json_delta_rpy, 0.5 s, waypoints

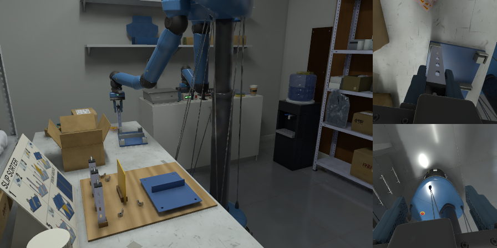R 259 -442 188, 0 0 -100, -78 -62 0, 94. L 578 13 171, 0 0 -100, -81 -58 0, 28. Base. Camera -403 1467 573, 31 -91 -28, -95 -33 0

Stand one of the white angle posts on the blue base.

{"right": {"position": {"x": 0.3, "y": -0.2, "z": -0.2}}, "left": {"position": {"x": 1.8, "y": -0.3, "z": -0.8}, "grip": 0.00}, "base": {"forward": 0.1, "left": 0.0, "turn_left": 0.0}}
